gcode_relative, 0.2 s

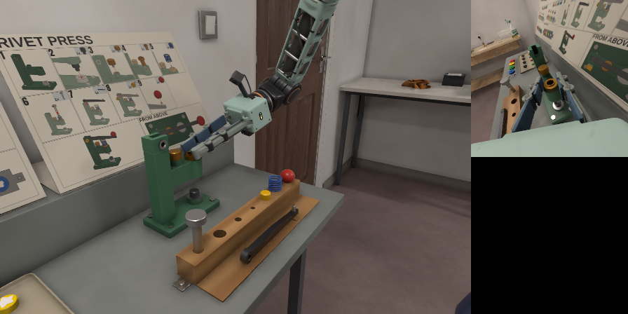R 637 77 147, 29 89 -34, 95 -31 0, 32. Base. Camera 222 540 375, 52 -77 -38, -83 -55 -1

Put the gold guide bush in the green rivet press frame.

G91 G1 X0.2 Y0.1 Z-0.5 A0.0 B0.0 C0.0 S43.7
